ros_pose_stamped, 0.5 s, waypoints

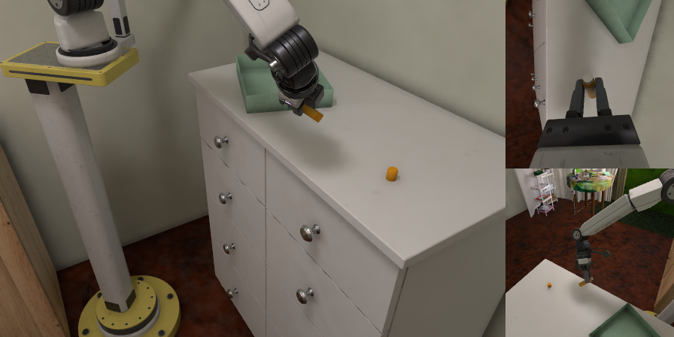R 602 -78 95, -1 66 -75, 38 70 60, 16. Camera 708 -773 441, -23 79 -57, 96 27 -2
pose: {position: {x: 0.6023, y: -0.0781, z: 0.0948}, orientation: {x: -0.179, y: -0.919, z: -0.342, w: 0.073}}
gripper: {position: 0.0162}

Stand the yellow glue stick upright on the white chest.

pose: {position: {x: 0.6037, y: -0.0777, z: 0.0905}, orientation: {x: -0.332, y: -0.844, z: -0.395, w: 0.147}}
gripper: {position: 0.0000}
